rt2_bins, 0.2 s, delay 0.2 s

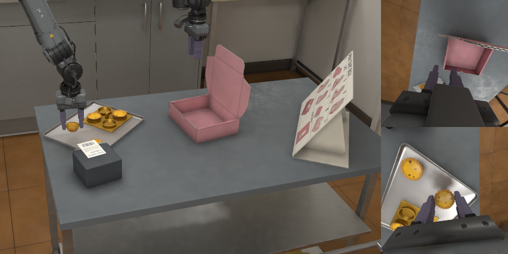R 0 -417 59, 0 -1 -100, -69 -72 1, 48. L 242 4 240, 0 0 -100, 84 -54 0, 30. Base. Camera 1051 -1632 1006, -38 77 -51, 88 47 6

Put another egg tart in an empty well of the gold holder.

0 126 157 128 128 128 128 131 128 128 128 128 128 128 173 128 128 128
